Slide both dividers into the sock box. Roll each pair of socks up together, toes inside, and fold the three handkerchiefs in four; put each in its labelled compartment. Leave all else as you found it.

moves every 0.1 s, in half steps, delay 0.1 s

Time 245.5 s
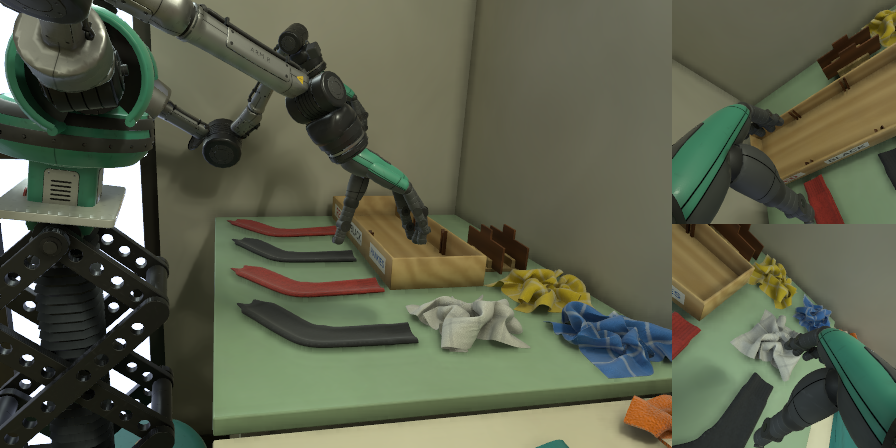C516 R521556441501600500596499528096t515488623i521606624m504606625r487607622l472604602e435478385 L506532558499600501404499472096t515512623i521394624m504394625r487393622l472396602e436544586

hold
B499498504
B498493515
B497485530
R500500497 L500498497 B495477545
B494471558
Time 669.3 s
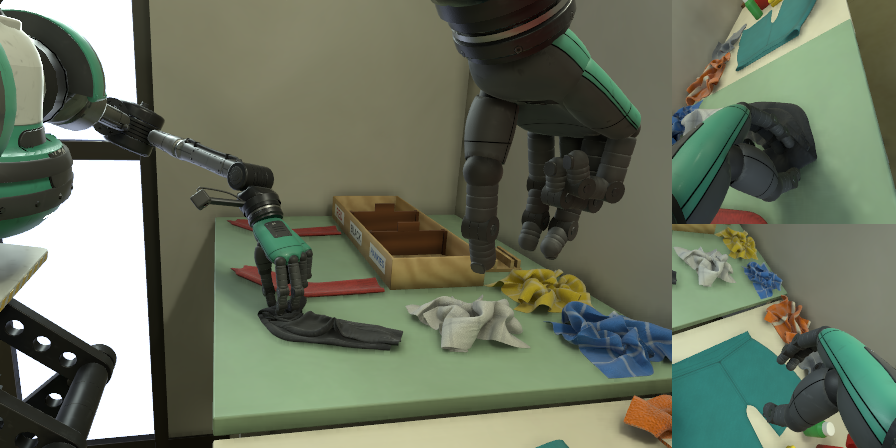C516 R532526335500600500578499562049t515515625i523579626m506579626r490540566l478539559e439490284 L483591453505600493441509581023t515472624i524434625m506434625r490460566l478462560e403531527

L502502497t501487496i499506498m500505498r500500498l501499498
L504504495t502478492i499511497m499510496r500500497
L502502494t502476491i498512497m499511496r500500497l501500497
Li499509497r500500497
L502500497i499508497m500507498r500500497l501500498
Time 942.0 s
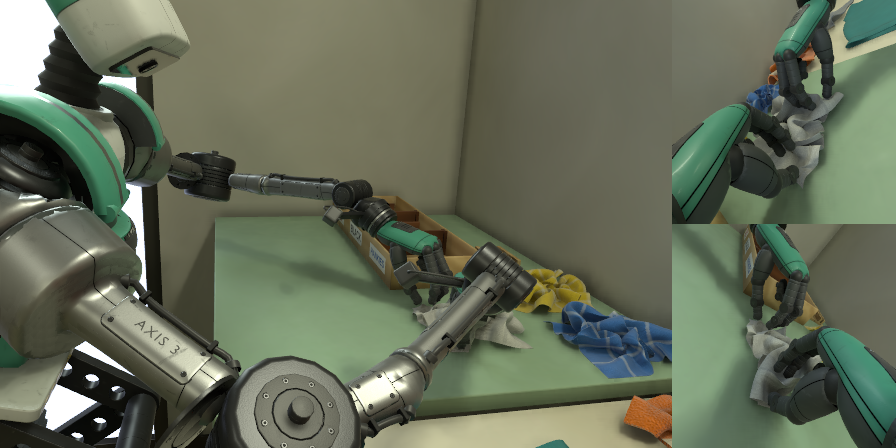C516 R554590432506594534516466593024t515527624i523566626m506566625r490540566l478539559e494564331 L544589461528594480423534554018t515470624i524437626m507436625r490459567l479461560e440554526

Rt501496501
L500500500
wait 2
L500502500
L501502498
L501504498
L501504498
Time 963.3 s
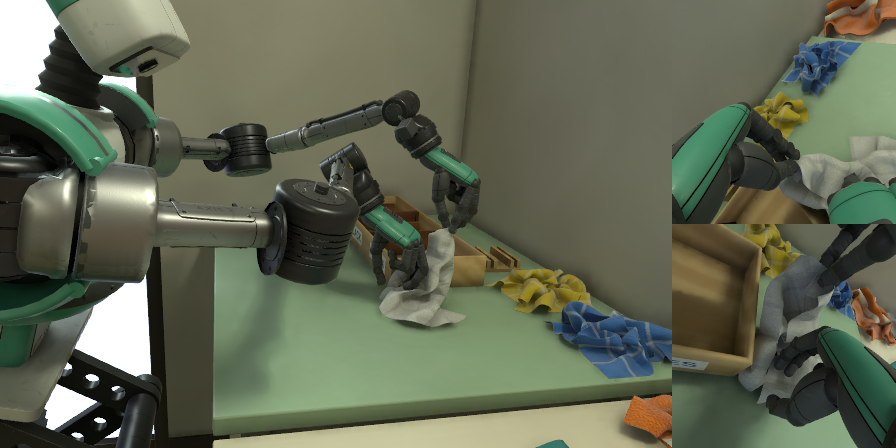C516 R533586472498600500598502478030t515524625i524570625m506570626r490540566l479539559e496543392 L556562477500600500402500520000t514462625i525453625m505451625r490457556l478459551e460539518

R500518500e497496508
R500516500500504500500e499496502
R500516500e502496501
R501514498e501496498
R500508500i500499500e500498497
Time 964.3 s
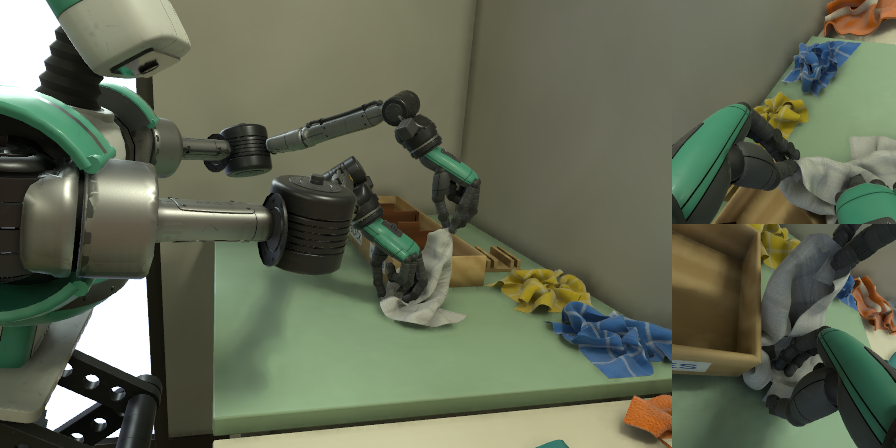C516 R534591472498600501596502473030t515524625i524569625m506569625r490540566l479539559e496541393 L556562477500600500402500520000t514462625i525453625m505451625r490457556l478459551e460539518

R498500499
R498502499
hold
R500504500m500500501
hold
R500506500i500501500
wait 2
Ri500501501
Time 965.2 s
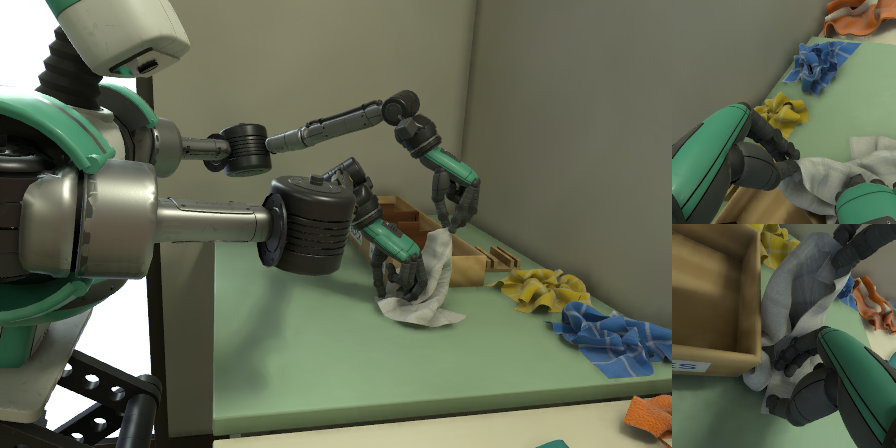C516 R534591472498600501596502473029t515524625i524568625m506569625r490540566l479539559e496541393 L556562477500600500402500520000t514462625i525453625m505451625r490457556l478459551e460539518

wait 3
Rt500504500i500499500m500499500r500500499
R501506498t500508498i500497499m500496499r500500498l500500499
Rt501513497i499494499m500494498r500500497l500500497
R504506498t501516495i499491498m500492497r500500497
Rr500500497l501500497
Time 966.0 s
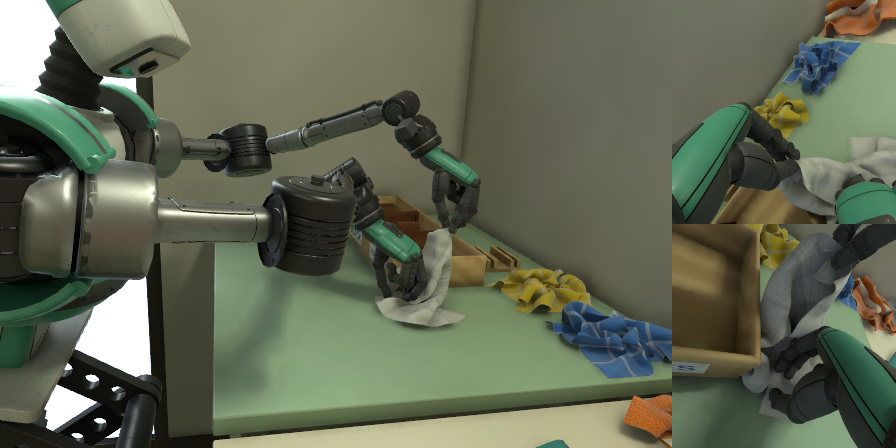C516 R534591471499600501596502473015t516534623i523564624m506564624r490540564l479539557e496541393 L556562477500600500402500520000t514462625i525453625m505451625r490457556l478459551e460539518

R504504498t500508498i500495499m500496499r500500497
Ri500497500m500497500r500500497l500500498
R504504498i500497500m500497500r500500497l500500498
R504506498t501503500i500496500m500497500l500500498
R506506499t501504499i500496499m500497499r500501497l500501498
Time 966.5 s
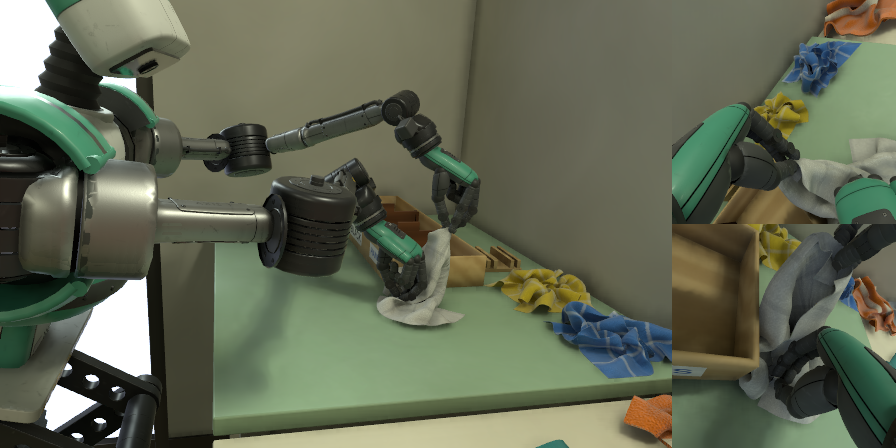C516 R535592471498600501596502473000t515544620i523558624m506558623r490540560l479540554e496541393 L556562477500600500402500520000t514462625i525453625m505451625r490457556l478459551e460539518

Rt501504499i499496499m500497499l500501498
R504506498t501505499i499496499m500496499
R506506499r499501499l500501499
R506506499
R506506499t501506498i500496499m499496499r500501499l500501499
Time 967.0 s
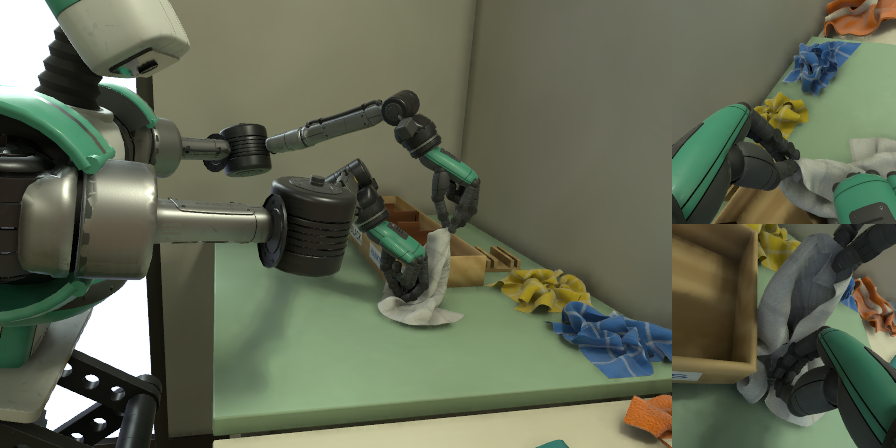C516 R536592471498600501596502473000t515545621i523555623m506556623r490541557l478541552e496541393 L556562477500600500402500520000t514462625i525453625m505451625r490457556l478459551e460539518

Rr500501499
R506506499m500496499r500502499
Rt502507497i499496499
Rm500496498
Rt502508497
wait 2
R501500498
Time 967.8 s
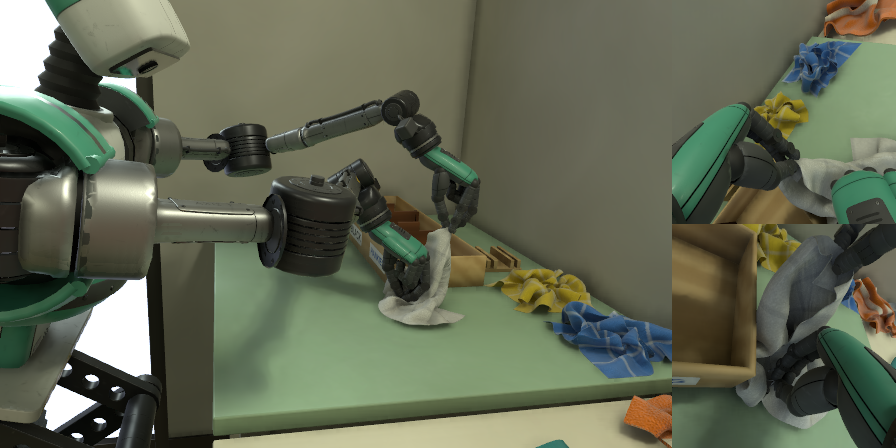C516 R537592471498600501596502473000t515544621i523553623m506555623r490543556l478542551e496541393 L556562477500600500402500520000t514462625i525453625m505451625r490457556l478459551e460539518

R501496498
R500492500
R498486499
R493478492m500496499
R489472484e513478480
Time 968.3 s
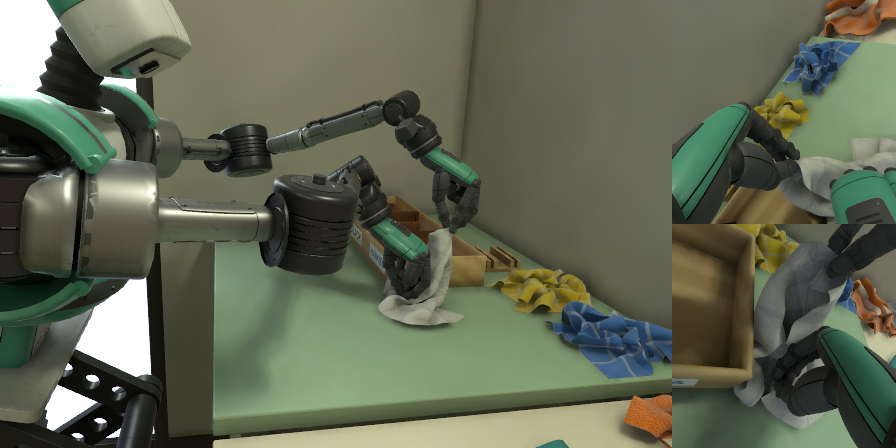C516 R537590470498600501596502473000t515544621i523554624m506554623r490543556l478542551e496541393 L556562477500600500402500520000t514462625i525453625m505451625r490457556l478459551e460539518

R487470480e515470476
R488470479t502509497i499495498e514472478
R491480488
Rm500496498
hold
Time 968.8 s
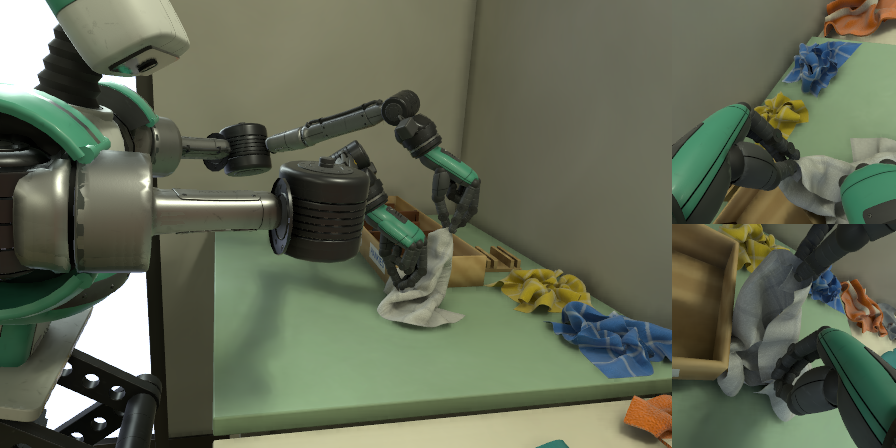C516 R534584467498600501596502473000t515545622i523555624m506553623r490543556l478542551e499536388 L556562477500600500402500520000t514462625i525453625m505451625r490457556l478459551e460538518

Ri499494498
R498500499
hold
Rt501508497m500497499
hold
Ri499494498
Rm499496498
hold
Rt502508497
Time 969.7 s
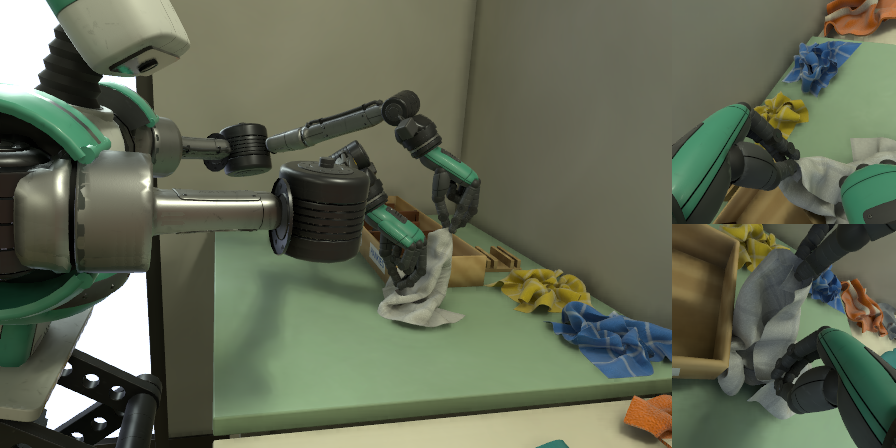C516 R534584467498600501596502473000t515546621i524554624m506553623r490543556l478542551e499536388 L556562477500600500402500520000t514462625i525453625m505451625r490457556l478459551e460539518

hold
hold
Ri499494498
Rt501507497
hold
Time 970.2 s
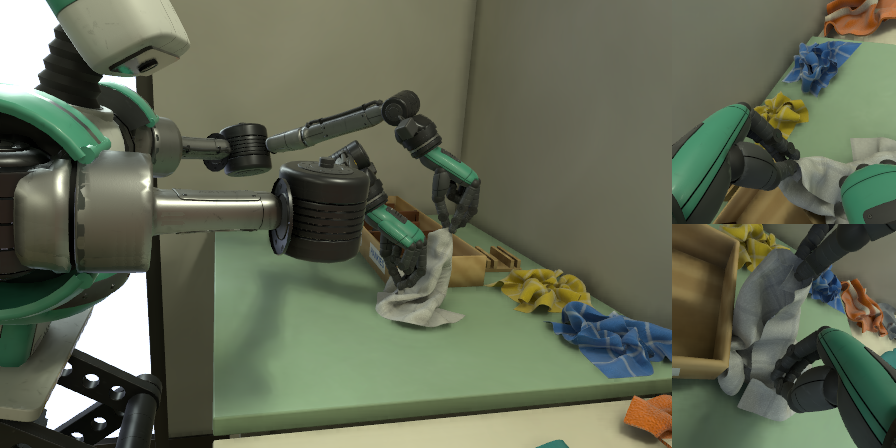C516 R534584467498600501596502473000t516547621i524553624m505553623r490543556l478542551e499536388 L556562477500600500402500520000t514462625i525453625m505451625r490457556l478459551e460539518

Rt500494503i500500501m501500502r500497510l501497509
Ri500499501m501501502r500497507l501498506
R500498500500500497500t500488502i500506500m501507501
R500498503499502494500t500493501i500504500m500504500r500500502l500500502
R498498506498502493500t500493500i500506500m500505500r500500502
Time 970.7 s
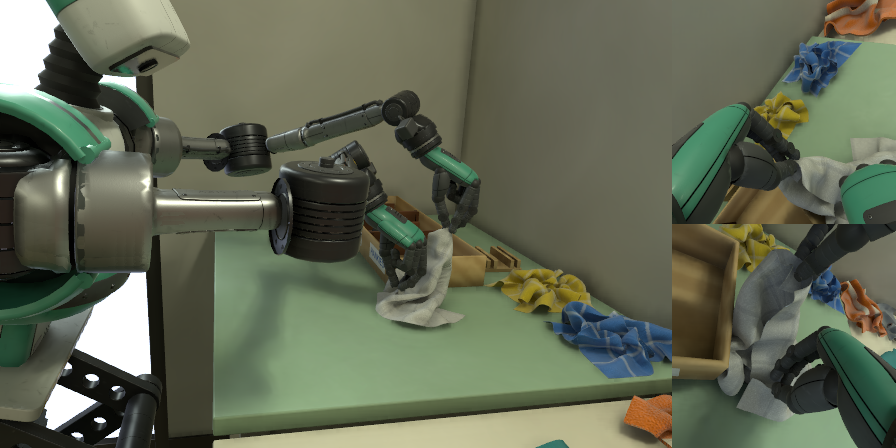C516 R534584467499600501596501473003t515538624i524555625m506556625r490540563l479540557e499536388 L556562477500600500402500520000t514462625i525453625m505451625r490457556l478459551e460539518

R498500506498502493500t500497500m500502500r500500502
R498500506498502493500t500494500i500506500m500506500r500500502l500500501
R499498504499502492500t500497500i500503500m500503500
R498498506499502492500t500495500i500505500m500506500
R498498506496502492500t500498500i500502500m500502500
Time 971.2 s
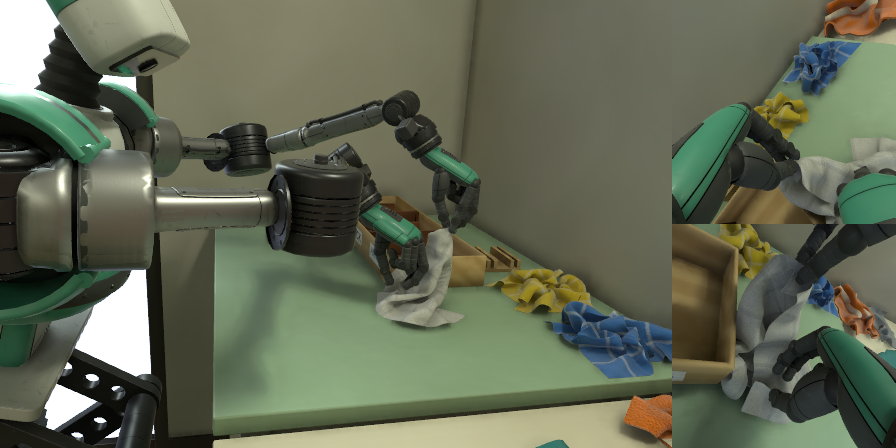C516 R535584468505600499596495471016t515531624i524562625m506562625r490540566l478539559e498535391 L556562477500600500402500520000t514462625i525453625m505451625r490457556l478459551e460539518

R499500504496502492500t500494500i500506500m500506500
R499498504498502493500t500498500i500502500m500502500
R499498504499502492500t500494500i500505500m500505500
R500498507499502492500t500499500i500501500m500501500
R500500507498502493500t500494500i500506500m500506500
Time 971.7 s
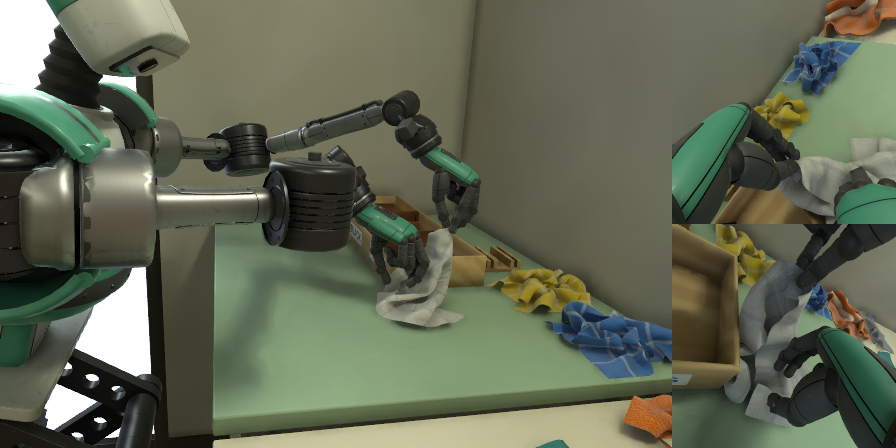C516 R535583469512599496595488470028t515525624i524568625m506569625r490540566l478539559e497535393 L556562477500600500402500520000t514462625i525453625m505451625r490457556l478459551e460539518

R498500506498502493500t500498500i500502500m500502500
R499498504497502490500t500494500i500506500m500506500
R499498504497502490500t500499500i500501500m500501500
R498498506498504493500t500494500i500506500m500505500
R498500506498502493500t500494500i500505500m500505500
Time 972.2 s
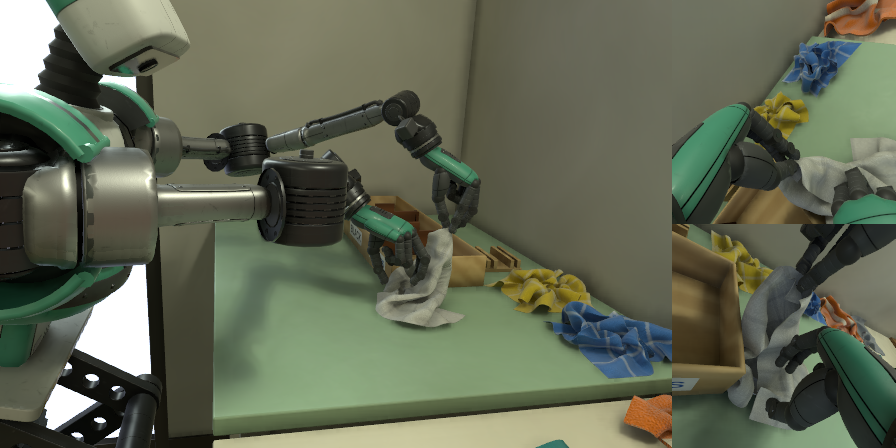C516 R535583471518598494593481468038t515520624i524574625m507574625r490540566l478539559e495535396 L556562477500600500402500520000t514462625i525453625m505451625r490457556l478459551e460539518

R499502504499502494500
R499508502
R500514500
R500520500
R498524499
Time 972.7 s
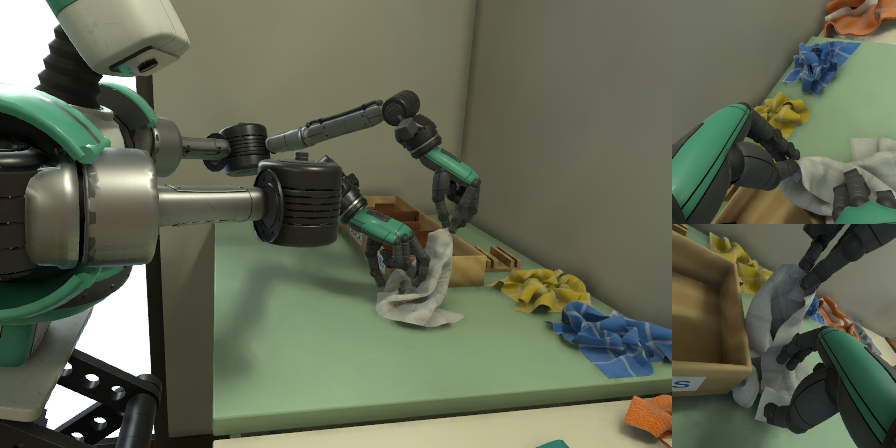C516 R535585471521597493592478467049t515515624i524579625m507579625r490540566l478539559e493536398 L556562477500600500402500520000t514462625i525453625m505451625r490457556l478459551e460539518

R497524500e497524500
R500516500e497522500
R500508500
hold
hold
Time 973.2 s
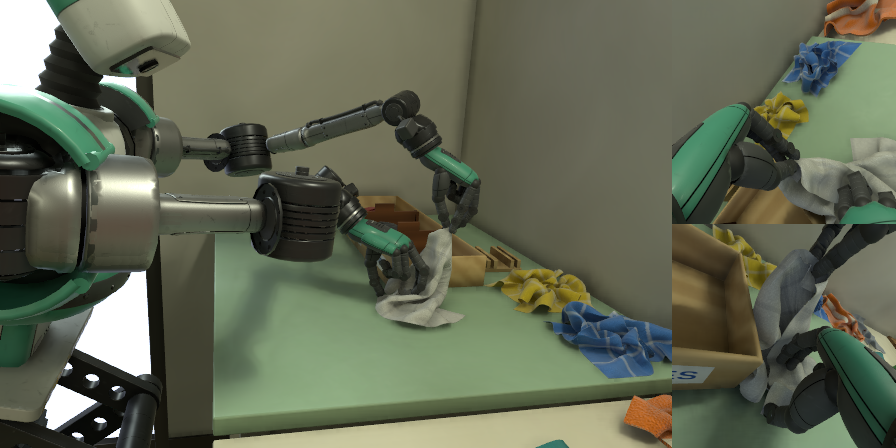C516 R535589472521598493592478467049t515515624i524579625m507579625r490540566l478539559e493540399 L556562477500600500402500520000t514462625i525453625m505451625r490457556l478459551e460539518

hold
hold
R500502500
hold
R500504500
hold
hold
Rt501500501
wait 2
R501504498
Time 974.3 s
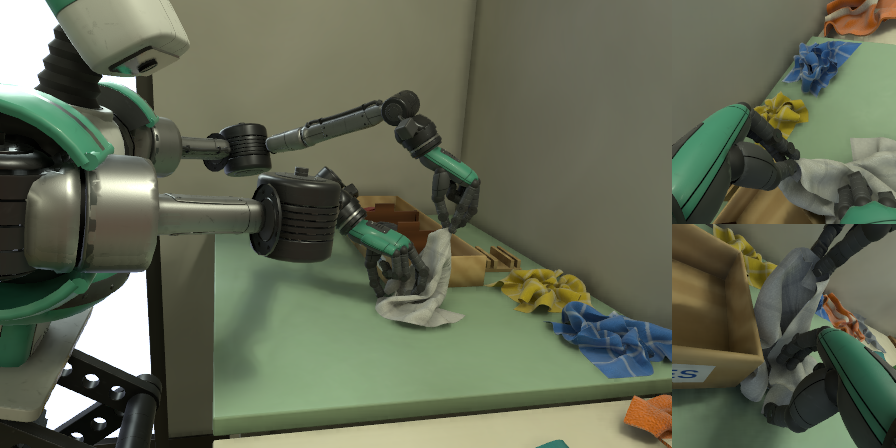C516 R535590472521598493592478467048t515515625i524579625m507579625r490540566l478539559e492540399 L556562477500600500402500520000t514462625i525453625m505451625r490457556l478459551e460539518

R501504498498500499500
Rt501499500
hold
R494504498
R485502494
R478504493
R474504491
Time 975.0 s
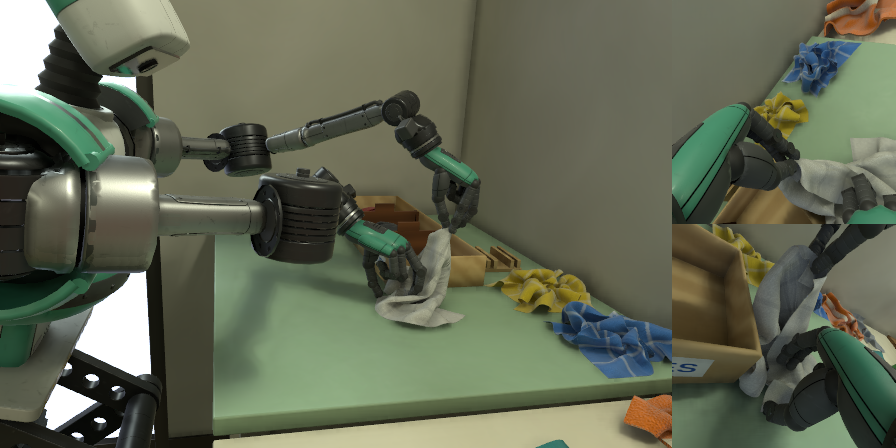C516 R533590471521597493592478467047t516517624i524579625m507579625r490540566l478539559e493540398 L556562477500600500402500520000t514462625i525453625m505451625r490457556l478459551e460539518

R473504493t499497500
R474504491t499495500
R474504491t498495500
R474506491t498494500
R474506491
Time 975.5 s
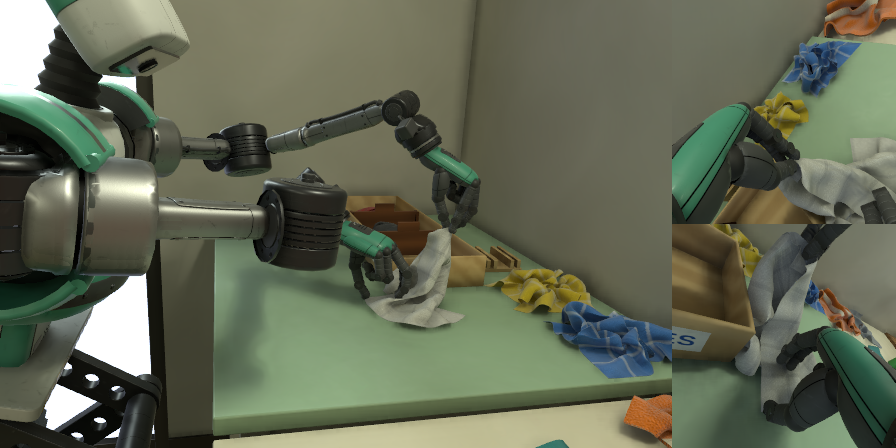C516 R527590469521597493592478467047t516517624i524579625m507579625r490540566l478539559e494542396 L556562477500600500402500520000t514462625i525453625m505451625r490457556l478459551e460539518

R474506491t498494500
R474506491t498493500
R474506491t498493501
R480506493t498493501
R488506496t498493501
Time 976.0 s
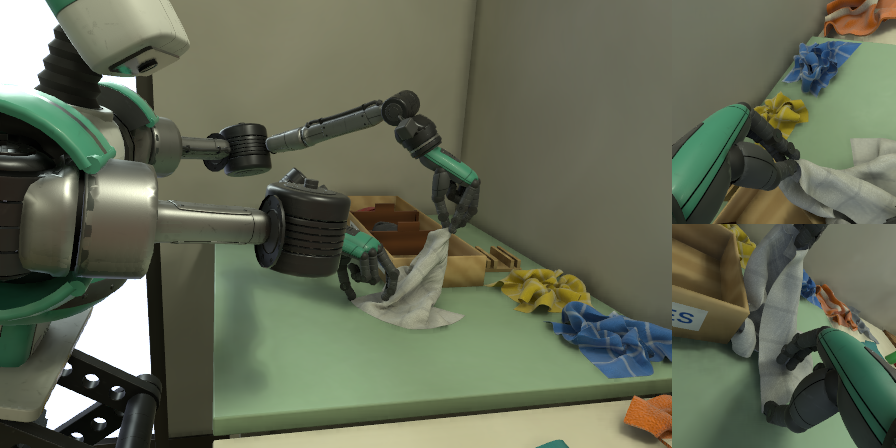C516 R521590467521597493592478467047t516517624i524579625m507579625r490540566l478539559e495543394 L556562477500600500402500520000t514462625i525453625m505451625r490457556l478459551e460539518

Rt498492500
Rt497492500
hold
Rt497492501
Rt498492501
R498506499499500502500
R498508499503502510500t498491500 L494502498
R501510498505504516500 L488504496
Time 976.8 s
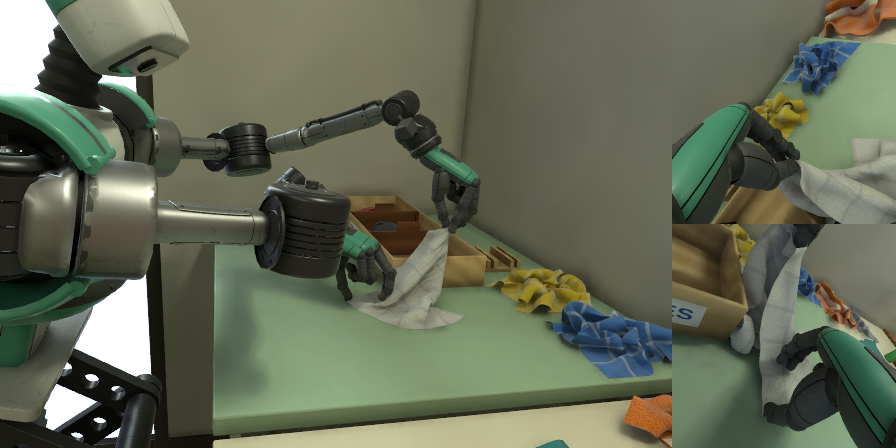C516 R520590467520598493592479467048t515515625i524579625m507579625r490540566l478539559e495543394 L556562477500600500402500520000t514462625i525453625m505451625r490457556l478459551e460539518

R502512497507506520500 L484506495
R502512497506506522500e507496490 L484506495
R502512497506506522500t501498500i500499500m500499500e509486492 L484506495
R501510498506506519500t502506500i499497500m500497500r500500499l501500499e509482492 L485506497
R501506498504504511500t502512499i499495500m500495499r500500497l501500497e505490494
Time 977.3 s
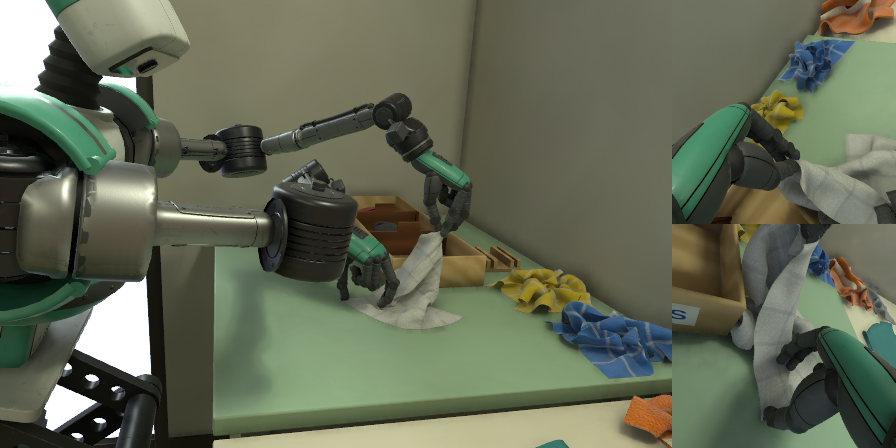C516 R520592466502600499592498461051t513512624i524578625m507578625r490540566l478539559e497543392 L552563476500600501402500520000t514462625i525453625m505451625r490457556l478459551e458540520

R498504499502502504500t502513498i499495499m500495499 L496502499499500502500
R498506499t501508499i500495500m500495500r500500497l501500497
Rt500502500i500496500r500500497l500500498 L500500500
Rt499491501i501506500m500506501r500500502l500500502
Ri501508500m500509501r500501503l500499503
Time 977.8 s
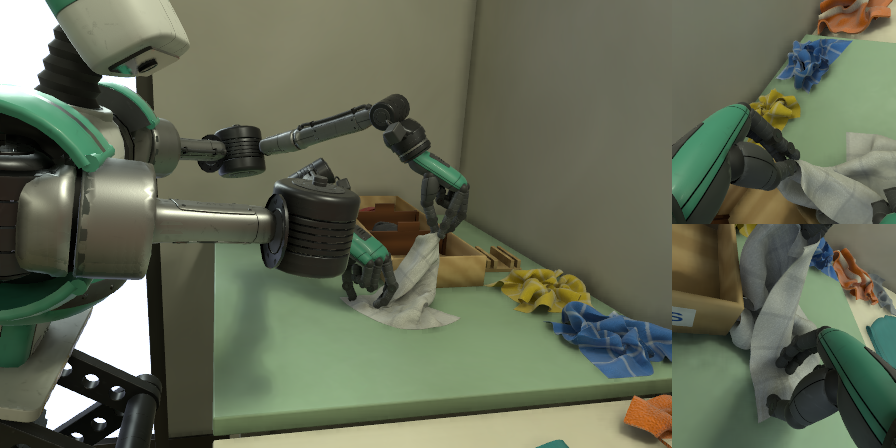C516 R520592466499600501592501460034t515524624i523573625m507572624r490540562l479539555e497541391 L551564476500600500402500520000t514462625i525453625m505451625r490457556l478459551e457540520

Ri501508501m500509502r500501503
Ri500506501m500508502r500500502l500500502
hold
hold
Ri500501500
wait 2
Ri500499500
R501504498
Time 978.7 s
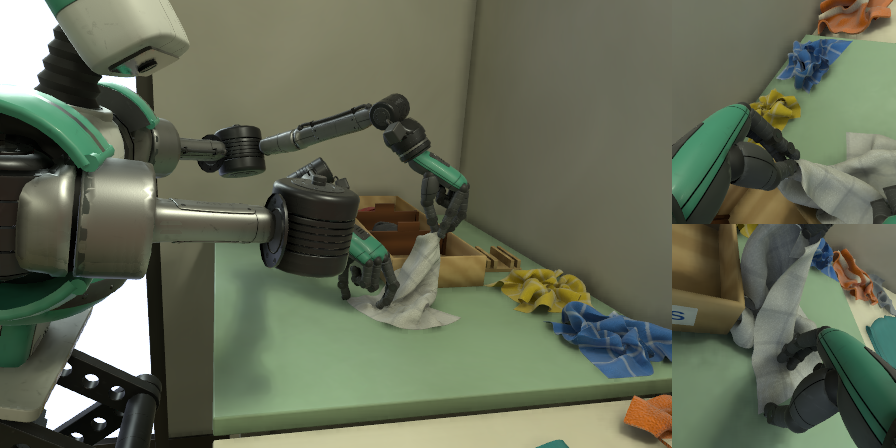C516 R520592467499600500592501460050t514515624i524580626m506580625r490540566l479539559e497541391 L551564476500600500402500520000t514462625i525453625m505451625r490457556l478459551e457540520

R501506498500500503500
Ri500499500
hold
Ri500499500
Ri500498500m499504502
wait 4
Rm500503502
hold
hold
hold
Rt501501500i500499500m500501500
R504506498t501505500i500497500m500497500r500500499l500500499
R505506496t501511499i499494499m500495499r500500497l500500498
R505506496t501516498i499492499m500492499l501500497
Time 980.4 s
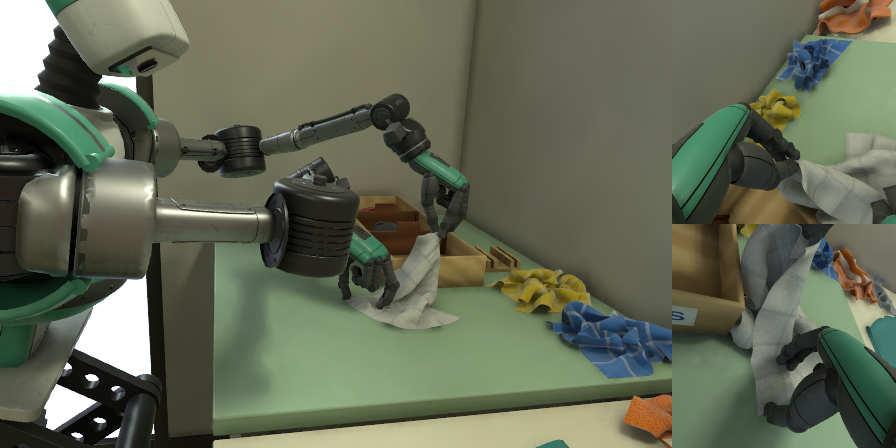C516 R520592466499600500592501460046t515516624i524578626m506578625r490540566l479539559e497541391 L551564476500600500402500520000t514462625i525453625m505451625r490457556l478459551e457540520

R504506498t501516497i499491499m500491498r500500497
R504504498t501512498i500492499m500492499r500500497l501501497
R504504498t500503500r500500497
R504504498t499501500i500496500m500497500r500500497l500500498
R504504498t498490503i501502502m500502502r500500505l500499505
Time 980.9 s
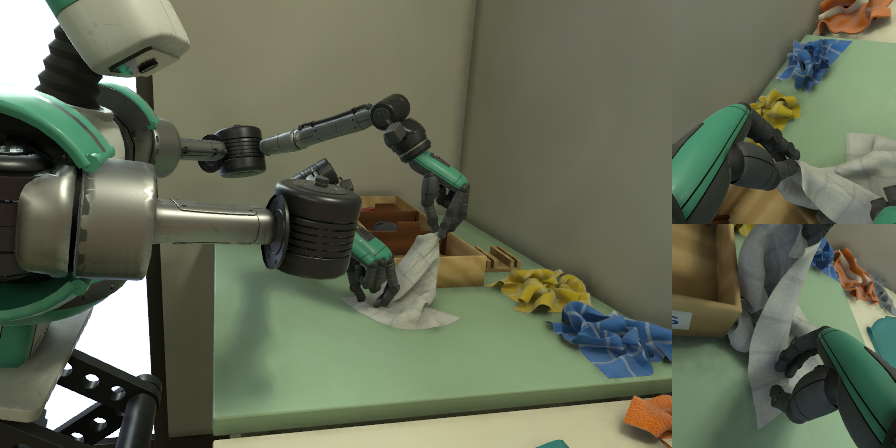C516 R522592466499600500592502460016t517535622i523566624m506566623r490540561l479540555e498541390 L551564476500600500402500520000t514462625i525453625m505451625r490457556l478459551e457540520

R504506498m500502502r500500504l500499503
R505506496t499495502i501502502m500500502r499500505l500500504
R507506498t501504499i500501500m500500501
R508506496t501512497i500498499m500497499r500501499l500501499
R508506496t502517495i499495498m500495498r500500497l501500497
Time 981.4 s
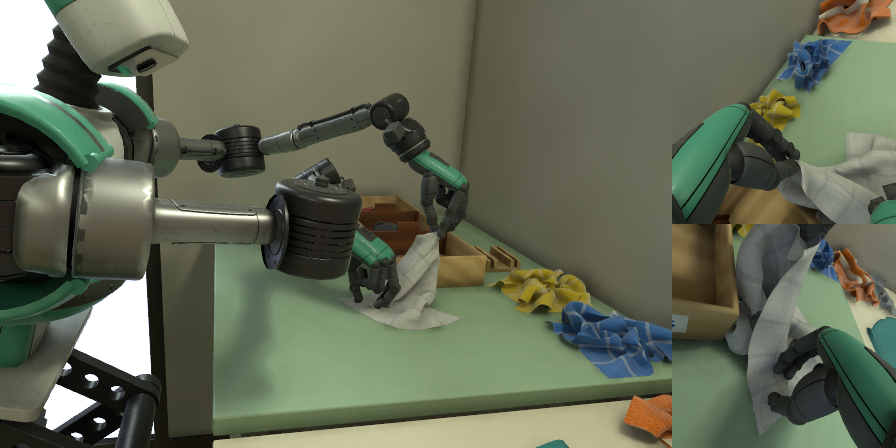C516 R522592465499600501592502460020t515528624i523563625m506564624r490540566l479539559e498541390 L551564476500600500402500520000t514462625i525453625m505451625r490457556l478459551e457540520

R507506498t501514496m500495499r500500497l501500497
R505504496r500500497l501500498
R505504496t500504499i500498500m500498500r500500497l500500498
R505504496t500503500m500498500l500500498
R505504496i500498501r500500497l500500498
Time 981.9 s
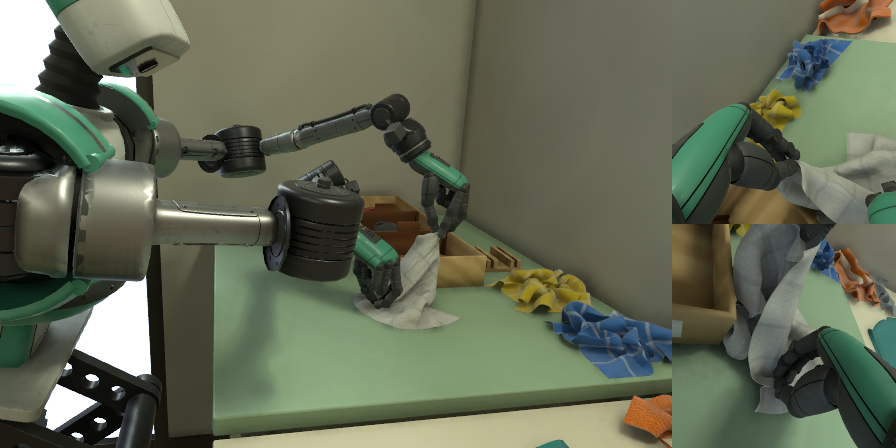C516 R524592465498600501592502460000t516545620i522557622m506558622r490540561l479539555e498541389 L551564476500600500402500520000t514462625i525453625m505451625r490457556l478459551e457540520

R505506496t500504499i500498501m500498500l500501498
R505506496r500501497l500501498
R505506496t501506498i500498500m500498500
R507506498m500498500l500501499
Rr500501499l500501499
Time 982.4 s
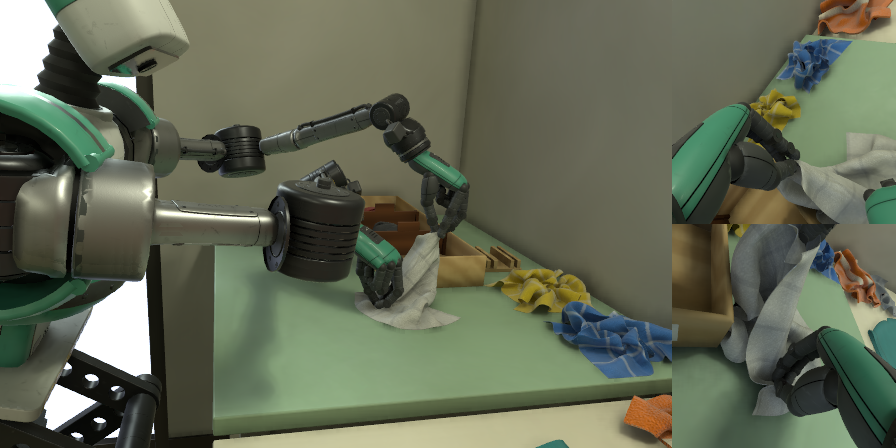C516 R525592464498600501592502460000t515545621i522554623m506555622r490541557l478540552e498541389 L551564476500600500402500520000t514462625i525453625m505451625r490457556l478459551e457540520

Rt501507498i500499500m500498500
R501506498r499501499l500501499
Ri500498500r499501499
Rt501508497m500498499
Rr500501499
Ri500498500
Rr500501500
hold
Rt501509497i499498499
hold
Rm500497499
hold
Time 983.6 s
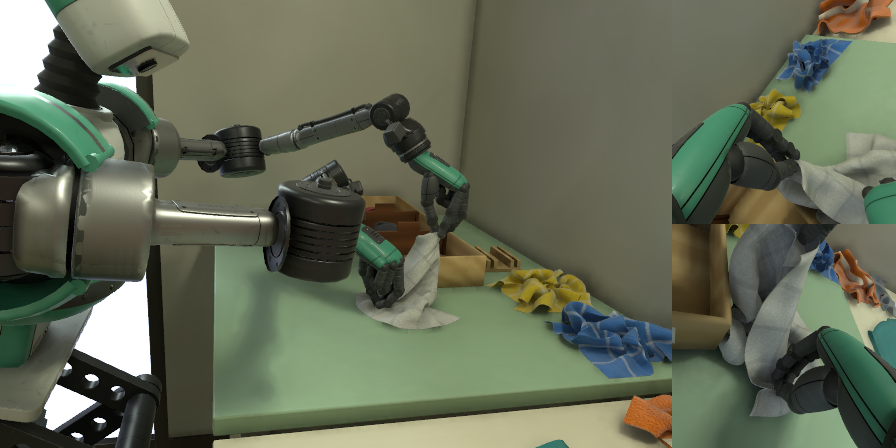C516 R526592464498600501592502460000t515546622i522553623m506553623r490543556l478542551e498541389 L551564476500600500402500520000t514462625i525453625m505451625r490457556l478459551e457540520

R501504498
R501500498i500497499
R501496498
R500492500
R500484497
R500476490i499495499e509476492
R502470484e512466484
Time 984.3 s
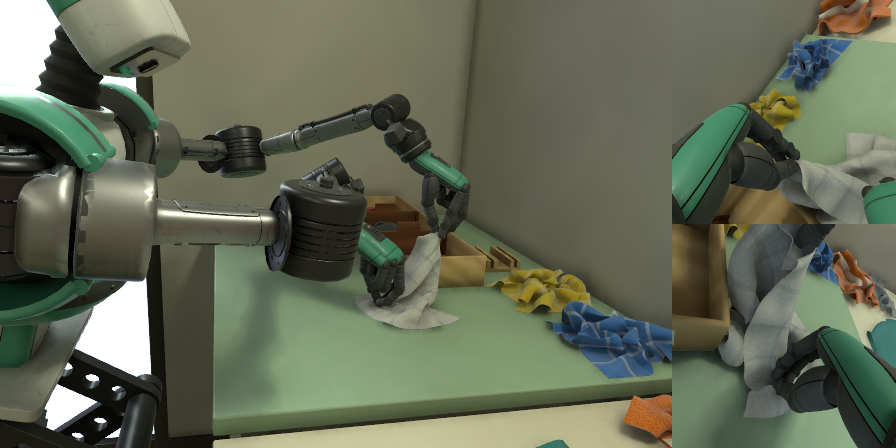C516 R526591464498600501592502460000t516546622i523554624m506553623r490543556l478542551e499541388 L551564476500600500402500520000t514462625i525453625m505451625r490457556l478459551e457540520

R503468480t501508497e511470481
R502474484t499495503i500500501m500500502r500497510l501497509e509482484
R500486490t499497503i500498501 Le498496503
Ri500497501m500498502
Rt500501499i500499499m500499500
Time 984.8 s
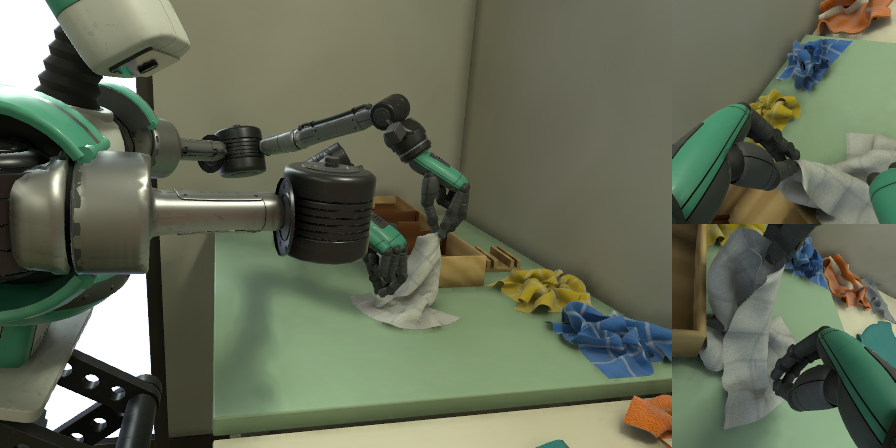C516 R526585460498600501592502460000t515543624i523555626m506553625r490540564l479539558e501535385 L551564476500600500402500520000t514462625i525453625m505451625r490457556l478459551e457540520

Rt501509497i499495498m500496498r500500499l500500499
Rt501508497r500500497l501500497
Rt500504499i500497499m500498499r500500498l501500498 L500498500
R498498503t500501500i500499500m500500499
R497498508500502500500t500497500i500501500m500502500r500500502l500500501
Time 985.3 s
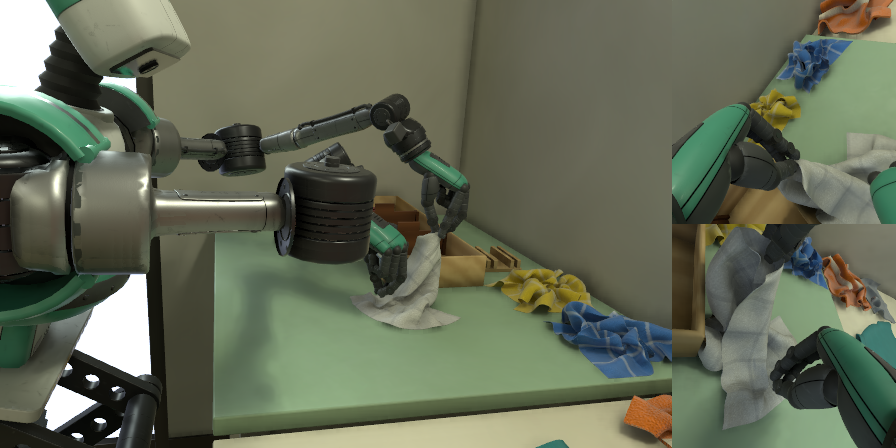C516 R526585460498600501592502460000t515544624i524553625m506552625r490540563l479539557e501535385 L551564476500600500402500520000t514462625i525453625m505451625r490457556l478459551e457539520

R496498509t500491500i500506500m500507500l500500502
R496500509500504500500t500495500i500502500m500502501r500500502
R496500509t500492500i500506500m500506501
R496500509t500496500i500503500m500502500
R496500509501502498500t500492500i500508500m500508500
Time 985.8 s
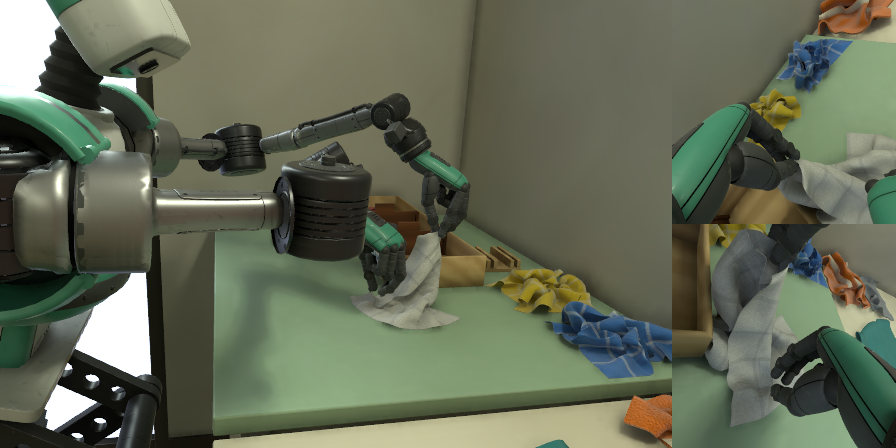C516 R525584462498600501591502458005t515537624i524557625m506557625r490540566l479539559e500535387 L551564476500600500402500520000t514462625i525453625m505451625r490457556l478459551e457539520

R496500509t500498500i500502500m500502500
R494500511500502500500t500494500i500506500m500506500
R496500509500502500500t500497500i500502500m500502500
R496500509500504500500t500492500i500507500m500507500
R496500509t500498500i500502500m500502500
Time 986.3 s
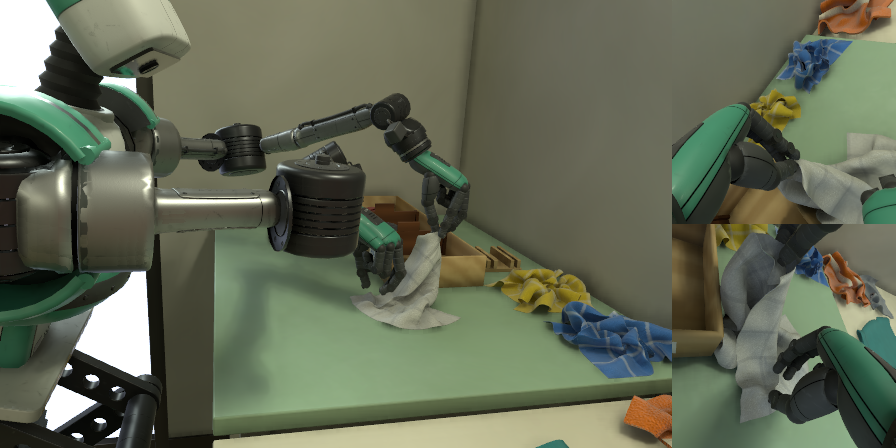C516 R524585465498600501590502457021t515529624i524565625m506565625r490540566l479539559e499535390 L551564476500600500402500520000t514462625i525453625m505451625r490457556l478459551e457539520

R494500511500502500500t500493500i500507500m500507500
R496500509t500498500i500502500m500502500
R496498509500502500500t500493500i500507500m500507500
R496498509t500498500i500502500m500502500
R496500509500504500500t500493500i500507500m500507500
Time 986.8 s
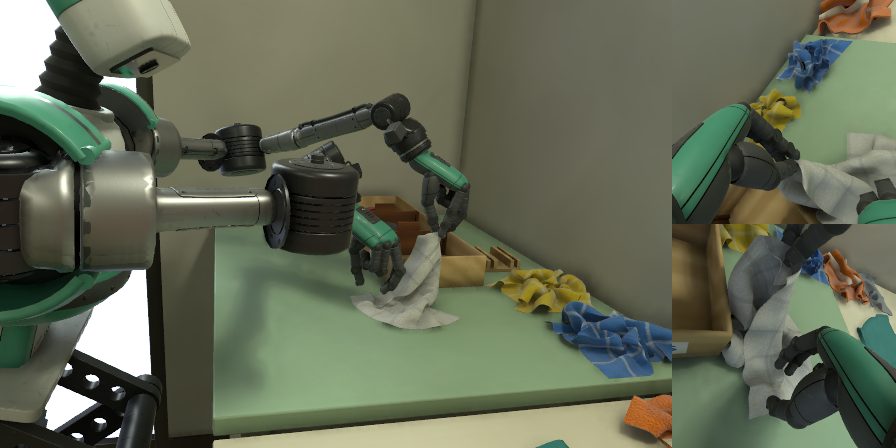C516 R523585467498600501589502455034t515522624i524571625m506572625r490540566l479539559e497535393 L551564476500600500402500520000t514462625i525453625m505451625r490457556l478459551e457539520

R496502509
R496512505
R496520502
R498520499
R500512500
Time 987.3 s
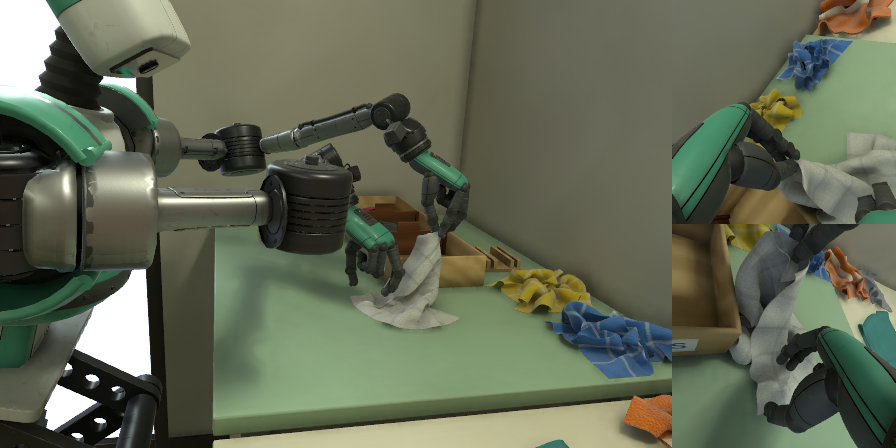C516 R522587469498600501589502454048t515516624i524578625m507578625r490540566l479539559e495537395 L551564476500600500402500520000t514462625i525453625m505451625r490457556l478459551e457539520

R501508498
R500508500
hold
hold
hold
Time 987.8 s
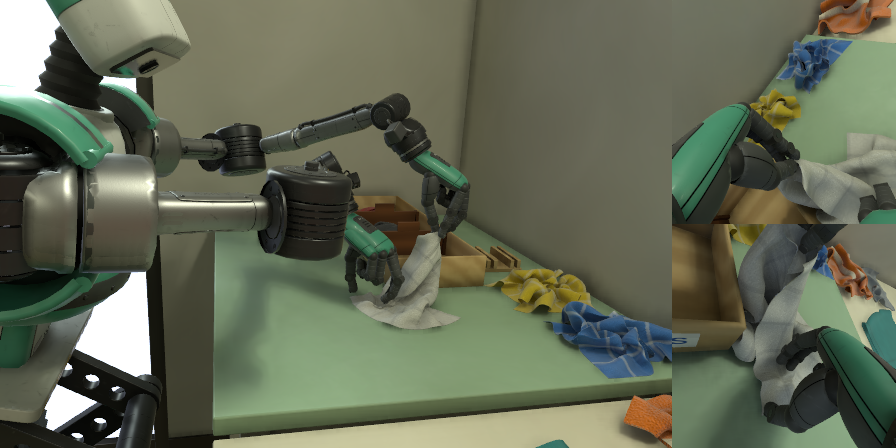C516 R523589469498600501589502454048t515516624i524578625m507579625r490540566l479539559e495538395 L551564476500600500402500520000t514462625i525453625m505451625r490457556l478459551e457539520

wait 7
R500508500
R501514498498500499500
R500512500
R500504500
hold
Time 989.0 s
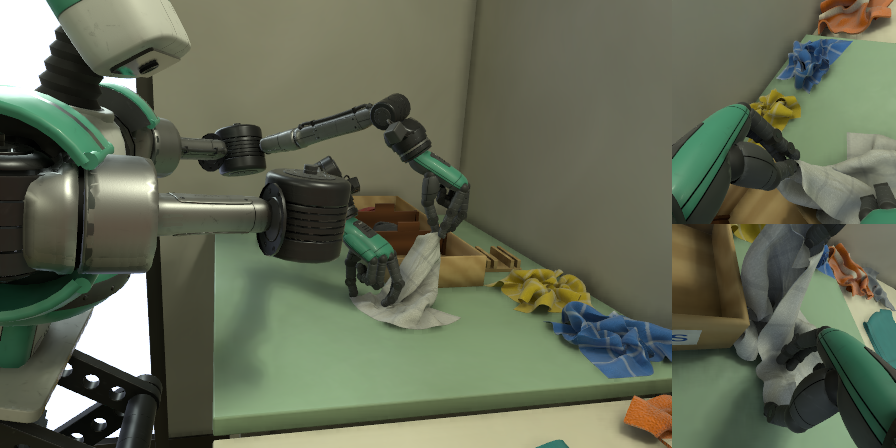C516 R523591469499600500589501454048t515516624i524579625m507578625r490540566l479539559e495539396 L551564476500600500402500520000t514462625i525453625m505451625r490457556l478459551e457539520

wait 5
Ri499499500
R500504500
hold
R498506499
hold
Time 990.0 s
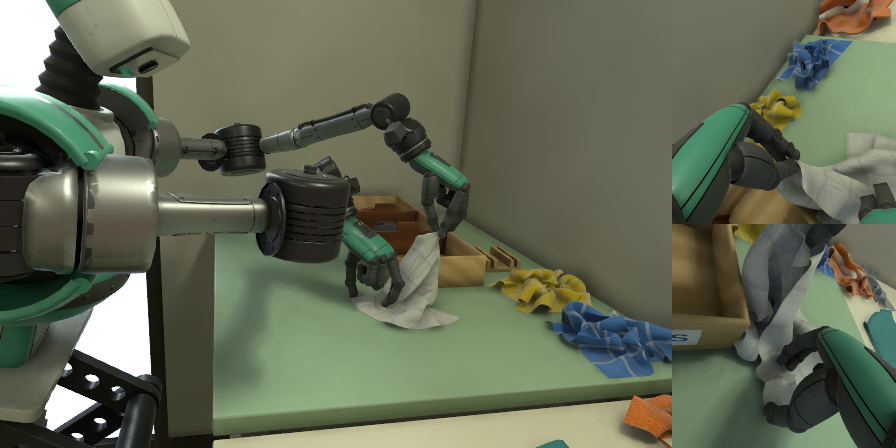C516 R523592469499600500589501454048t515515624i523578625m506578625r490540566l479539559e495539396 L551564476500600500402500520000t514462625i525453625m505451625r490457556l478459551e457539520

hold
hold
R500508500
Ri501500500
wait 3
R497506500502500501500
L500500500
Rm499501501
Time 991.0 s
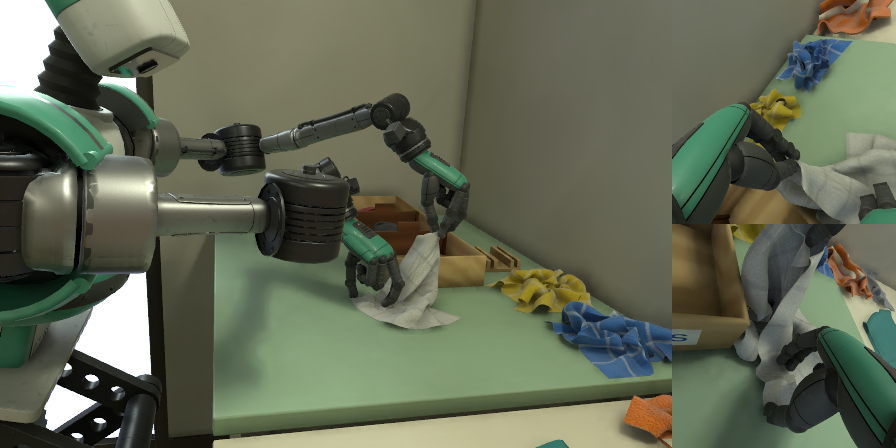C516 R523592469500600500589500453048t515515624i524578625m507578625r490540566l479539559e495539396 L551564476500600500402500520000t514462625i525453625m505451625r490457556l478459551e457539520

R500506500
hold
hold
Rm500501501
hold
hold
hold
hold
hold
Ri499500500
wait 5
Ri500501501m501502502
hold
hold
Ri501500500
hold
Rm500502501
hold
hold
Ri500500499m500502500
hold
hold
hold
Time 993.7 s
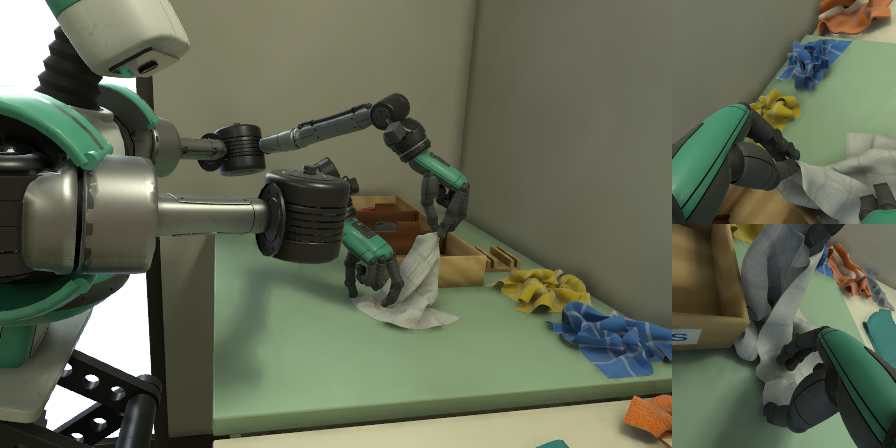C516 R523592469500600500589500453048t515515624i524579625m506579625r490540566l479539559e495539396 L551564476500600500402500520000t514462625i525453625m505451625r490457556l478459551e457539520

hold
Ri500499500
hold
hold
Rm500502502
Rt500500501i499499501
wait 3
Rt500500499
Rm500502501
hold
hold
Ri500500499
Ri501500499
